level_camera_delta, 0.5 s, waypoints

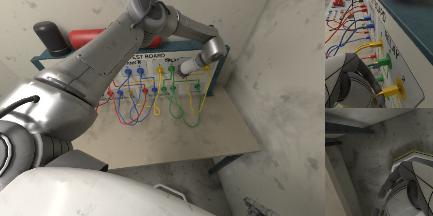R 319 596 21, -64 24 73, 25 96 -9, 9, tips 17 33 122, 18 69 124, 7 47 80, -11 44 71. L 130 451 618, 8 85 52, 97 -20 17, 0, tips 18 -41 122, 19 -60 123, 7 -47 74, -11 -43 66. Base. Head 22 52. Camera 696, 0 78 62, 100 0 0

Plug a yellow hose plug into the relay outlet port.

R500500500500500500499t500500500i500500500m500500500r500500500 L499500502500500500500t505466479i507530477m500499494r500498495 B500500500
